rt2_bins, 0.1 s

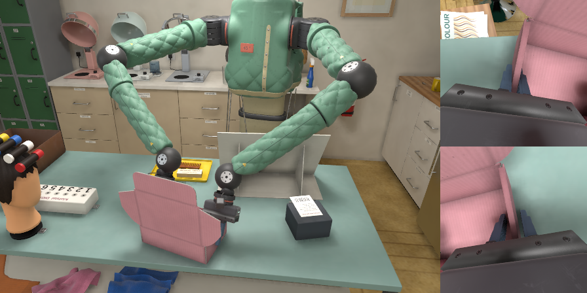R 893 -180 920, 49 -7 -87, -12 -99 1, 30. L 926 47 913, 50 -6 -86, -11 -99 0, 9. Base. Camera 1652 297 1638, -85 -27 -45, -30 95 0

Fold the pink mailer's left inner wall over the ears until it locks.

0 128 128 128 128 128 128 186 128 128 128 128 128 128 244 128 128 128
